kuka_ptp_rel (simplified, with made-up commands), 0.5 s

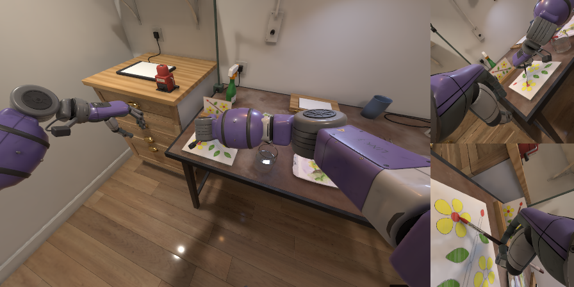R joints 99 26 -93 79 16 -75 58, 663 -174 64, 18 -53 -83, 98 8 16, 0, tips 17 37 106, 19 54 108, 6 45 63, -10 43 56. L joints 83 38 -39 80 89 -66 -39, 619 131 189, 13 -25 -96, -45 85 -28, 32, tips 15 -23 124, 21 -70 126, 4 -70 125, -13 -71 122. Torso joints 393. Base. Camera 176 -23 523, 66 -19 -72, -28 -96 0

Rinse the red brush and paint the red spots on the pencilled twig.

R: PTP_REL {A1 -0.45, A2 0.72, A3 0.09, A4 2.54, A5 -0.58, A6 -1.72, A7 0.69}
L: PTP_REL {A1 0.01, A2 -0.02, A3 0.00, A4 -0.05, A5 0.01, A6 -0.01, A7 -0.03}
